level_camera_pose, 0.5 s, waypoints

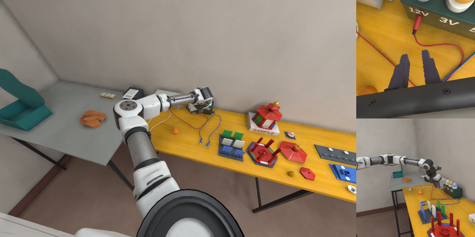R 104 572 605, -11 89 43, 96 -1 26, 22. Camera 652, 0 72 69, 100 0 0
R526643401489589543596499526022

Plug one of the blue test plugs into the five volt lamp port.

R529643393467591526560499580025
